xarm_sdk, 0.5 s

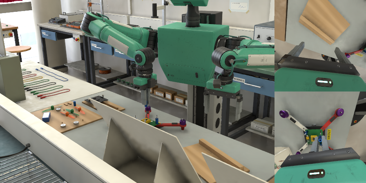R 492 -6 118, 0 0 -100, -100 10 0, 12. L 564 384 171, 0 0 -100, -3 -100 0, 110. Base. Camera 1688 825 680, -76 -56 -33, -58 81 -4
right.set_servo_cartesian([492.4, -6.0, 117.6, -180.0, -0.2, -95.7])
right.set_gripper_position(91)
left.set_servo_cartesian([564.2, 383.9, 170.7, -179.8, 0.0, -2.0])
left.set_gripper_position(850)
base.move(0.0, 0.0, 0.0)

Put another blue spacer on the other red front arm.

right.set_servo_cartesian([491.2, -4.3, 102.5, -180.1, -0.1, -95.6])
right.set_gripper_position(2)
left.set_servo_cartesian([564.4, 383.5, 170.6, -179.8, 0.0, -2.0])
